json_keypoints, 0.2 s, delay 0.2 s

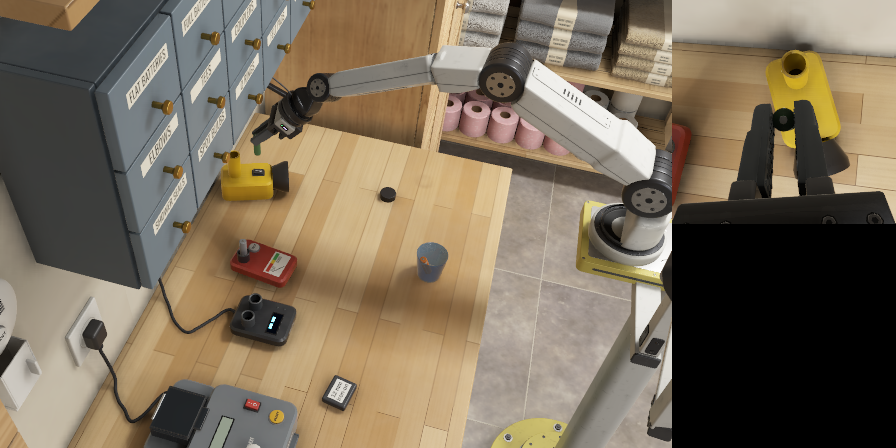R 839 -38 172, 69 14 -71, 20 -98 0, 13. Camera 414 1039 1190, 15 -65 -74, -96 -27 4
{"arm": {"points": [756.3, -54.8, 257.1, 835.8, -22.4, 171.7, 842.2, -54.3, 171.8]}}

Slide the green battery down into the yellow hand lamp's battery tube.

{"arm": {"points": [769.1, -60.2, 257.1, 850.3, -34.6, 171.9, 854.0, -54.7, 171.9]}}
